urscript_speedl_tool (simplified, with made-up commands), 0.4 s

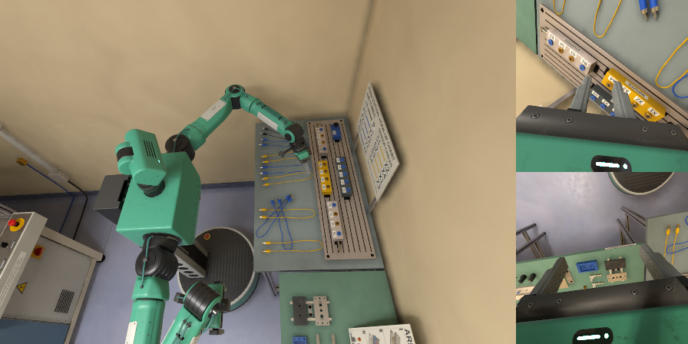R -229 924 97, 0 100 0, 0 0 100, 110. L 109 1096 718, 27 85 -44, -21 50 84, 32. Base. Camera 1298, -10 83 55, 99 12 0

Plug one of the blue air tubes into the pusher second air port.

right: speedl(in_tool([0.000, 0.000, 0.000, 0.00, 0.00, 0.00]), a=5)
right: rq_move(0)
left: speedl(in_tool([0.110, 0.145, -0.031, -0.38, 0.62, 0.05]), a=5)
left: rq_move(180)
set_base([0.000, 0.000, 0.000])
